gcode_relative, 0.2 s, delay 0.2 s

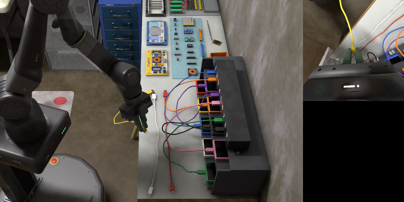R 479 116 104, 28 -14 -95, 45 89 0, 12. Camera 757 -610 1158, -21 62 -76, 95 32 0

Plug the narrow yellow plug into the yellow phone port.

G91 G1 X13.2 Y41.6 Z6.9 A0.1 B-0.1 C7.9 S0.0
